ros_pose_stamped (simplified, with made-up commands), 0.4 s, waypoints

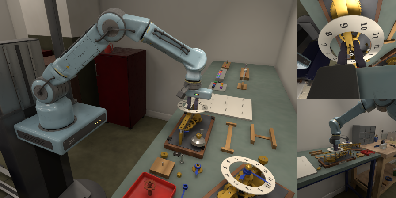R 636 197 101, 0 -1 -100, 100 -1 0, 16. Base. Camera 781 -530 461, -39 83 -41, 91 42 0
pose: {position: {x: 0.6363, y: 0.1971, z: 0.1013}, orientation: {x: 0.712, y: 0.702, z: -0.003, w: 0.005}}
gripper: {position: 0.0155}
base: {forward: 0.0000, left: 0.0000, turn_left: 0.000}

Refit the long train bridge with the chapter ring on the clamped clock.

pose: {position: {x: 0.6363, y: 0.1971, z: 0.0969}, orientation: {x: 0.709, y: 0.705, z: -0.002, w: 0.003}}
gripper: {position: 0.0000}
